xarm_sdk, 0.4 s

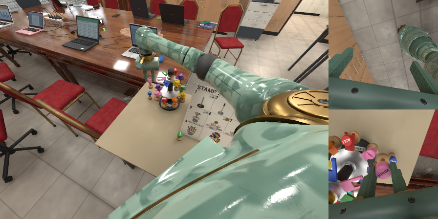R 584 -296 1003, 1 -1 -100, 64 77 0, 26. L 170 502 1313, 0 0 -100, 0 -100 0, 110. Base. Head -37 53. Camera 108 -44 1422, 49 -36 -79, -60 -80 0
right.set_servo_cartesian([584.0, -296.3, 1003.2, -180.0, 0.4, 140.3])
right.set_gripper_position(203)
left.set_servo_cartesian([169.8, 502.3, 1313.1, 180.0, 0.1, 0.0])
left.set_gripper_position(850)
base.move(0.0, 0.0, 0.0)
head.move(-36.6, 52.6)

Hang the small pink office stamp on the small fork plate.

right.set_servo_cartesian([580.9, -326.6, 1022.4, -180.0, 0.5, 146.2])
right.set_gripper_position(126)
left.set_servo_cartesian([169.7, 502.1, 1313.2, 180.0, 0.0, 0.0])
